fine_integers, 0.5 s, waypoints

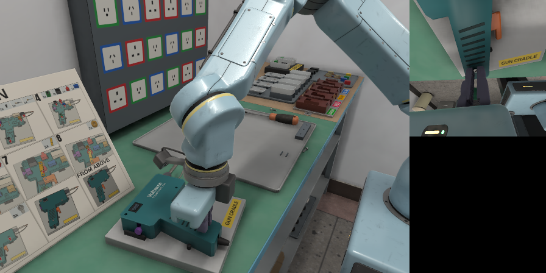R 396 361 65, 0 0 -100, 17 -99 0, 7. Base. Camera 200 674 414, 48 -75 -46, -84 -55 1
39641,36066,6523,31295,2617,-18,658,0,0,0

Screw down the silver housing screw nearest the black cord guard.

39287,36217,6420,28093,-13983,72,0,0,2,1
